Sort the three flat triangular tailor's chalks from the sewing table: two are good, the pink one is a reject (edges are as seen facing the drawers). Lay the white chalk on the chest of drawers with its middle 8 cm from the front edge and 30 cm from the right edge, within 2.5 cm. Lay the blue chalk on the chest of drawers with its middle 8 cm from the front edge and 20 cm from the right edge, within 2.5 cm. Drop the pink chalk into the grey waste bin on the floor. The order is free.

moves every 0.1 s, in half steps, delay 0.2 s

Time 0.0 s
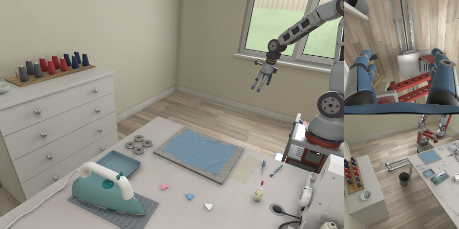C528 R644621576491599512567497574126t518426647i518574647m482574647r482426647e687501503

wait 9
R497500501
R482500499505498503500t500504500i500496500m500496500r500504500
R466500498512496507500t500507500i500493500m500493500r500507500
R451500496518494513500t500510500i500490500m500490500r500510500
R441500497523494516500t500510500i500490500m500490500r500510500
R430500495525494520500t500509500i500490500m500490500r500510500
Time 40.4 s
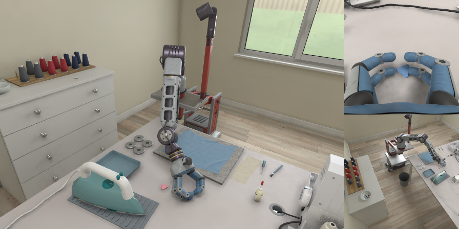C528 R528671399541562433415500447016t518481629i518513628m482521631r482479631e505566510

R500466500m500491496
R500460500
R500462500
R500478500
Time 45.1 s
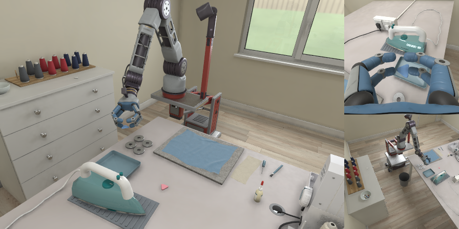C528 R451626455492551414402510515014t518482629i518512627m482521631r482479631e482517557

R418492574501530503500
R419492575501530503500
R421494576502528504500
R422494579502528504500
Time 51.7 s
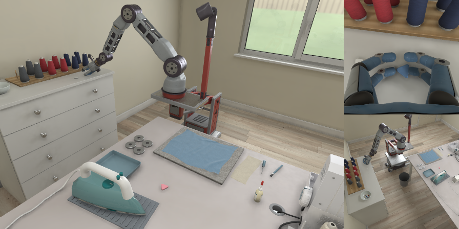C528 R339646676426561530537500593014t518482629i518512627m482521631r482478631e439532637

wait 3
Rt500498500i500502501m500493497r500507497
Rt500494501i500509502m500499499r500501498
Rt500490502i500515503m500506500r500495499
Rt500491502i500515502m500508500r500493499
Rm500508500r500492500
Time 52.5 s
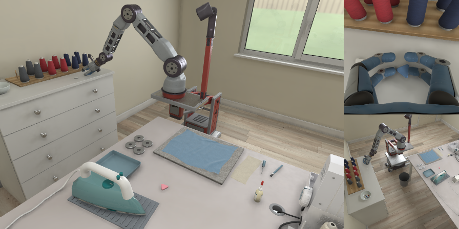C528 R339646676426561530537500593022t518479629i518517629m482521630r482478631e439532637

Rm500504500r500496500
hold
hold
hold
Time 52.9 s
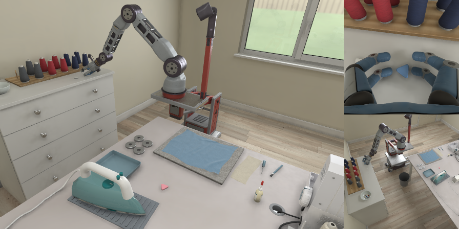C528 R339646676426561530537500593042t518471631i518529630m482529630r482471630e439532637

hold
R500496500
R500488500
R503474499
R507462497
R509454496
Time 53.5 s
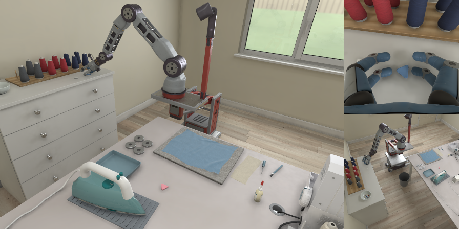C528 R339643676426561530537500593042t518471631i518529630m482529630r482471630e440531637

R509450496
R507462497
R503482499
hold
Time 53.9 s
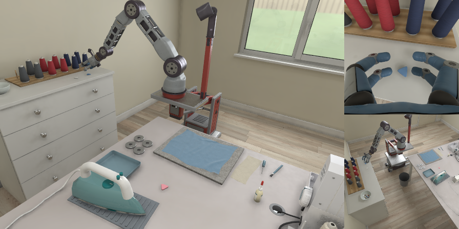C528 R341634676426561530537500593042t518471631i518529630m482529630r482471630e446525634

R500500500
hold
R502492489502498501500
R502480473502496501500
R505472449500492500500
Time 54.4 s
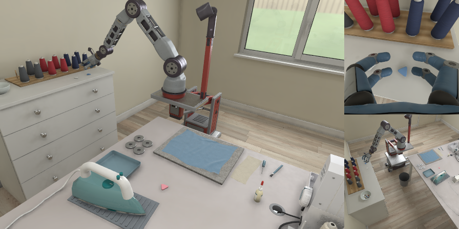C528 R341634675426561530537500593042t518471631i518529630m482529630r482471630e446524634

R509470428500488500500
R512474411502486501500
R513480398501484503500
R515486390499482502500
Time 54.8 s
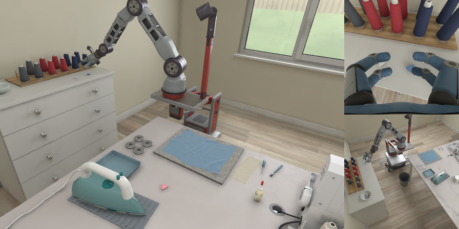C528 R343628663424560525531500595042t518471631i518529630m482529630r482471630e451519627

R519488388499482502500
R521490389501482503500
R524494388501482503500
R525498389499480502500
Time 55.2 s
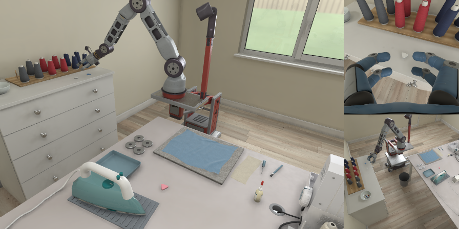C528 R346625640420559516519500598042t518471631i518529630m482529630r482471630e456514618

R527498390499480502500
R530498392499480502500
R531498390501478503500
R535500392501478503500
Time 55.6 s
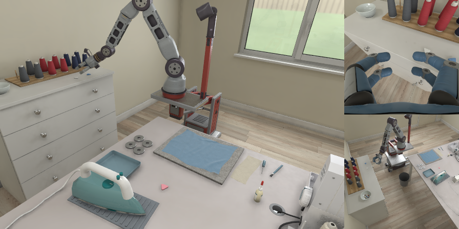C528 R352624616418557505506500600042t518471631i518529630m482529630r482471630e460512610

R535502392499478502500
R538500395499478502500
R539500393499478502500
R541500394500478500500
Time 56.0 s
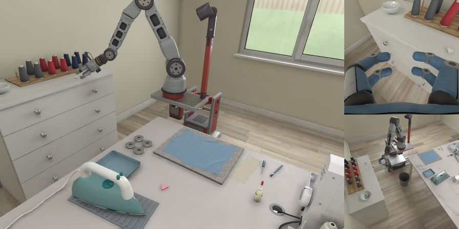C528 R359624593417556492490499600042t518471631i518529630m482529630r482471630e464510603

R543500395500476500500
R544500396497476501500
R546502397497476501500
R548502398500476500500
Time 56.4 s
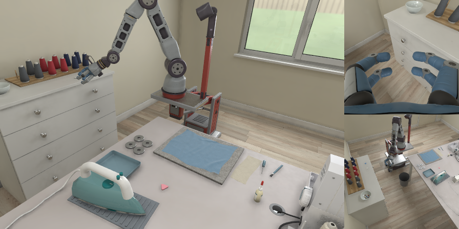C528 R368624570419555479474499597042t518471631i518529630m482529630r482471630e468509596

R550502399500476500500
R550502399498476499500
R551502400498476499500
R554502399498476499500
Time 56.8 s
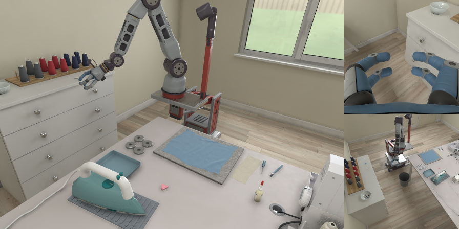C528 R378624548424555466459499591042t518471631i518529630m482529630r482471630e471508590

R556504400498474499500
R556504403497474501500
R560504405499474502500
R562506406498474499500
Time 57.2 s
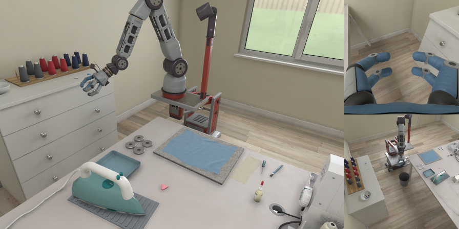C528 R390625527431555452443500582042t518471631i518529630m482529630r482471630e474509583

R562506406499472497500
R565508408499472497500
R567508409498472499500
R568508410498474499500
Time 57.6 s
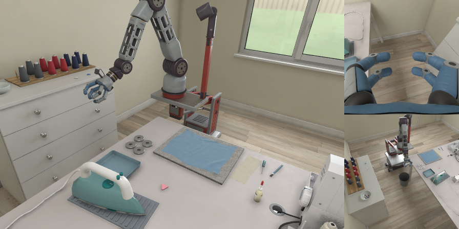C528 R403626507442555440429501570042t518471631i518529630m482529630r482471630e476510576

R570510412499474497500
R572510413499472497500
R572512415499472497500
R574512416501474498500
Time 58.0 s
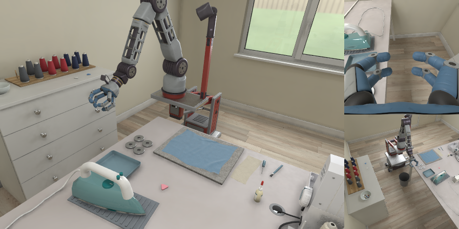C528 R418628487455555430417502555042t518471631i518529630m482529630r482471630e478512568

R576516417501474498500
R575516419501474498500
R577520420501474498500
R578520421501474498500
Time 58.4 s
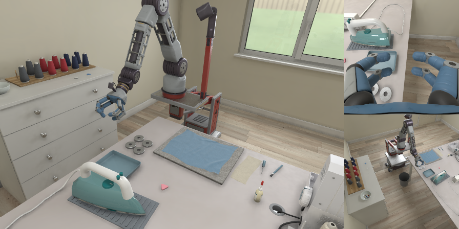C528 R435631469469556423408502539042t518471631i518529630m482529630r482471630e481516559

R579522424503474499500
R581524425503474499500
R581526425503476499500
R581530428503476499500
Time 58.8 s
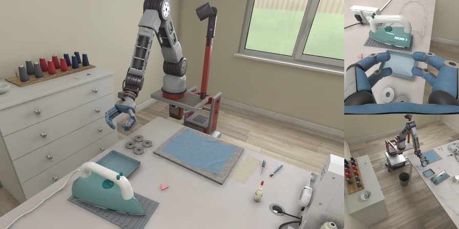C528 R452635453484558420402502521042t518471631i518529630m482529630r482471630e484521549

R582532430503476502500
R582536430503478502500
R582536430503480502500
R581542432503480502500
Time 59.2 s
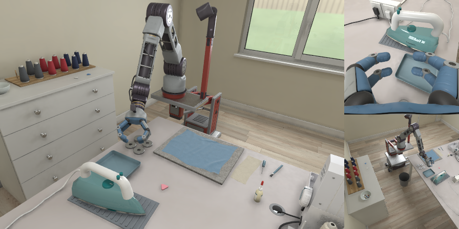C528 R469642437497560420400501504042t518471631i518529630m482529630r482471630e489528538

R579546436502480501500
R575554438502482501500
R570558442503484502500
R560560452502486501500
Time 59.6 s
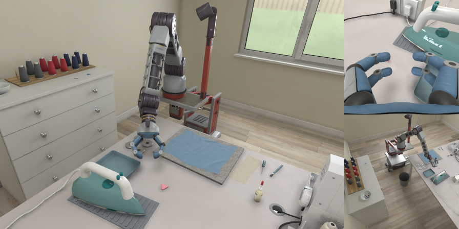C528 R486651423508562422400500490042t518471631i518529630m482529630r482471630e494539527

R549556462500488500500
R533548473500492500500
R523536481
R511522490500498500500
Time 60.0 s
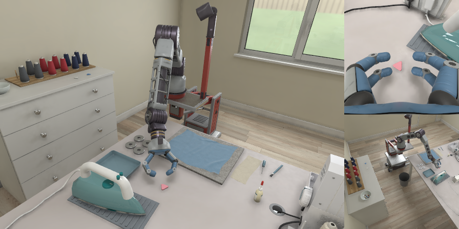C528 R499664413515563424402499481042t518471631i518529630m482529630r482471630e498551518

hold
hold
hold
hold
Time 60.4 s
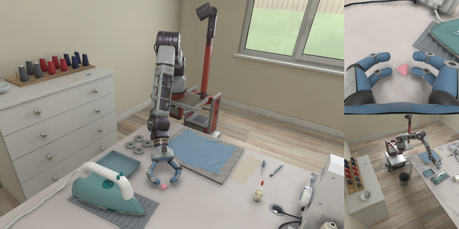C528 R501668411516563424402499479042t518471631i518529630m482529630r482471630e498553517

R501502498
R502506497501502498500
R502506497
R502506497501502498500
R502508497
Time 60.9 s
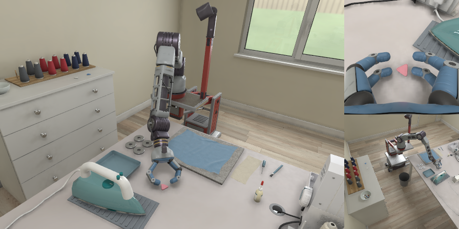C528 R501668411515564424402500480042t518471631i518529630m482529630r482471630e499554516

R502510497
R501510498
R501510498
R501512498
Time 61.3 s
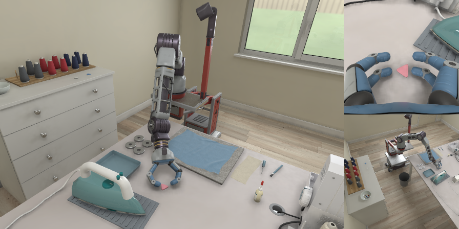C528 R501670410515564424402500481042t518471631i518529630m482529630r482471630e499556515

R502512497
R500500500r500500501
Rm500500501
Rm500500501
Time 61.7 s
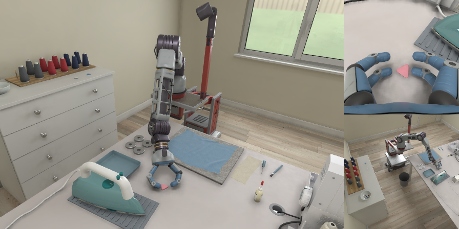C528 R501671410515564424402500481042t518471631i518529630m482529630r482471630e499556515

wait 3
Rt500501500
Rt500504500i500497500m500496500r500504500
Rt500507500i500493500m500493500r500508500
Rt500507500i500490500m500493500r500505500
Rt500502500i500495500r500505500
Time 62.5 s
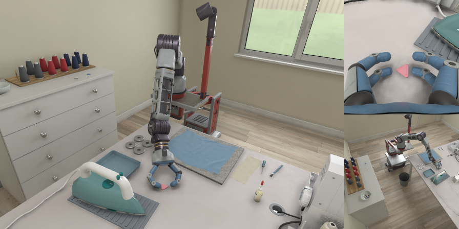C528 R501671410515564424402500481036t518475631i518527630m482526631r482474631e499556515

Rt500501500i500495500m500495500r500505500
hold
Rt500502500m500499500r500501500
Ri500500501r500501499
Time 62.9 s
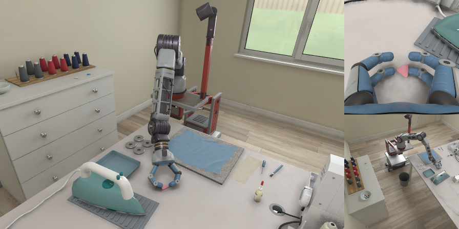C528 R501671410515564424402500481025t518478631i518519630m482521631r482478631e499556515

Rt500501499i500498499m500496498r500505498
Rt500502498i500494498m500492497r500508497
Rt500502498i500493497m500491497r500509496
hold
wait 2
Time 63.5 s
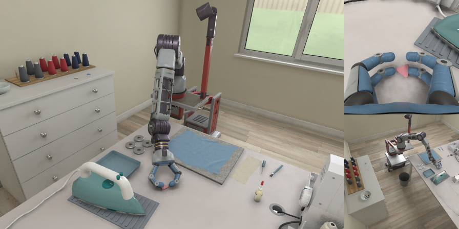C528 R501671410515564424402500481017t518481629i518514628m482521631r482478631e499556515

R500498500i500501500m500493497r500508497
R500492500i500501500m500492496r500509496
R500482500
R500472500
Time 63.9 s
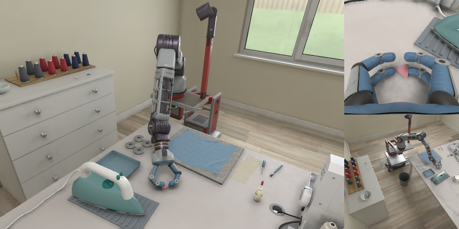C528 R501671410515564424402500481016t518482629i518513628m482521631r482478631e499556515

R500464500i500499500
R500456500
R500466500
hold
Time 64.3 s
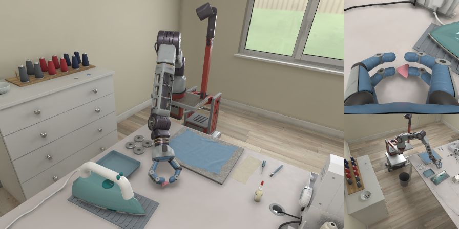C528 R501663410515564424402500481015t518482629i518513628m482521631r482478631e499551518

hold
R500500500
hold
hold
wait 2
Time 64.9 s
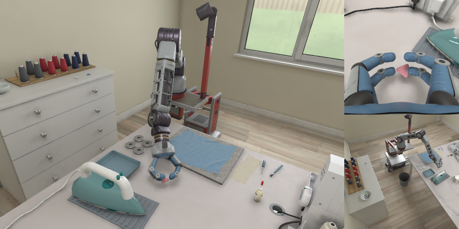C528 R501661410515564424402500481015t518482629i518512628m482521631r482478631e499550519

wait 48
R501482510498504499500
R498460522496510500500
R495440535496514500500
R490434548497516498500
R479430562498520499500
